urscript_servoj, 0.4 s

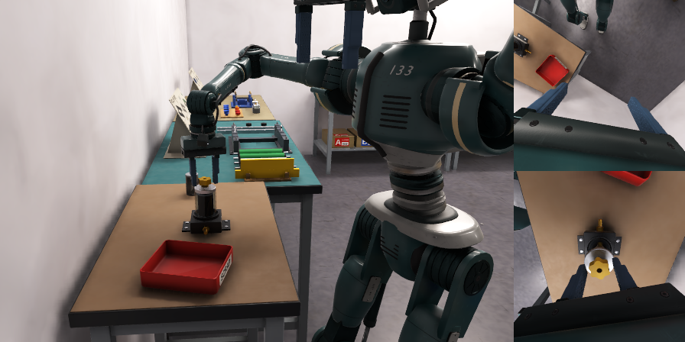R joints 108 69 -122 113 -90 75 -42, 400 -338 139, 0 -1 -100, 100 -10 0, 47. L joints 154 35 -120 95 -41 99 -130, 377 177 487, 0 0 -100, 0 100 0, 110. Torso joints 476. Base. Camera 744 728 527, -40 -86 -31, -91 42 0
servoj([1.8858, 1.2077, -2.1244, 1.9703, -1.5756, 1.3019, -0.7400]) # right
rq_move(146) # right
servoj([2.6797, 0.6104, -2.0997, 1.6522, -0.7095, 1.7288, -2.2747]) # left
rq_move(0) # left
set_torso([0.476])
set_base([0.000, 0.000, 0.0000])

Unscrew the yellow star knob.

servoj([1.8683, 1.2135, -2.1040, 1.9754, -1.5869, 1.3045, 0.2281]) # right
